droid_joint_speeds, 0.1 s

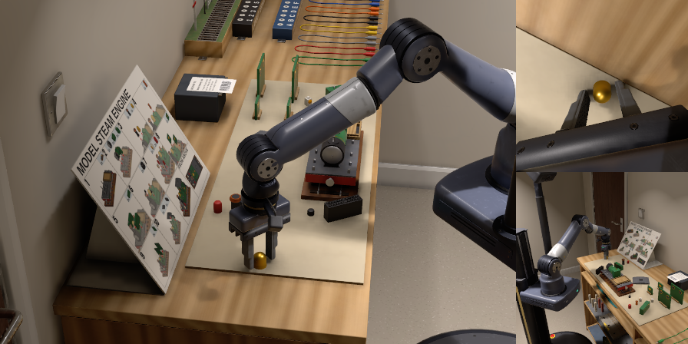R joints -80 64 48 0 67 -104, 164 608 876, 0 0 -100, -7 100 0, 41. Torso joints 517. Base. Camera -940 1310 1904, 71 -45 -54, -54 -84 0

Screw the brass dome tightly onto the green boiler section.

[0.00, 0.00, 0.00, 0.00, 0.00, 0.00, 0.63, 0.000, 0.000, 0.000, 0.00]
